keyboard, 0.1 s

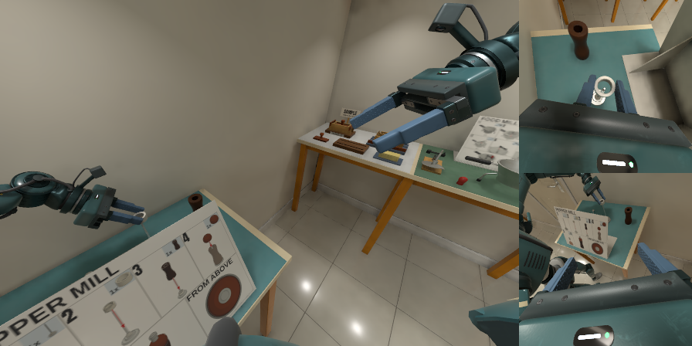R 183 104 280, -79 61 9, 17 7 98, 110. L -356 388 350, 64 71 29, 42 0 -91, 34. Base. Camera 579, 0 56 83, 100 0 0

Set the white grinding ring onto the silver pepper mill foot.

L> f19 x34
